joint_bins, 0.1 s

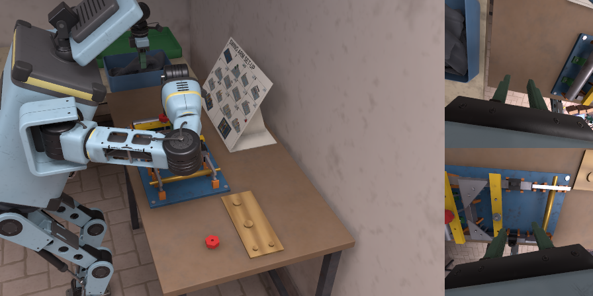R joints 117 34 -77 118 -85 101 67, 417 -118 166, 0 1 -100, 30 -96 -1, 53. L joints 112 78 -69 122 98 -104 45, 395 385 181, 0 0 -100, 1 -100 0, 36. Torso joints 398. Base. Camera 133 -1350 1036, 27 76 -60, 95 -32 2

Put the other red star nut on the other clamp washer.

126 144 131 132 129 129 84 122 128 128 128 128 128 128 128 83 128 128 128 128
